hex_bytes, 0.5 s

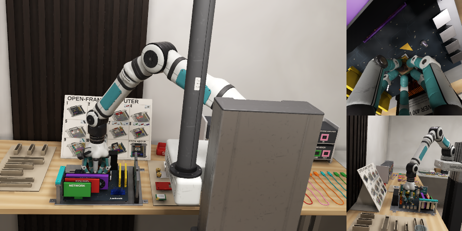R -255 778 1394, 0 100 0, -12 0 99, 27, tips 0 -22 146, 21 -7 147, 13 18 146, -12 17 146, -20 -7 147. Base. Camera 805, 3 33 94, 100 -9 0

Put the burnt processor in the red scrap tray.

8008077F7800800800F3B80082E7EC7BB8197E67D17C27E68307C57E785581C7E1800800800
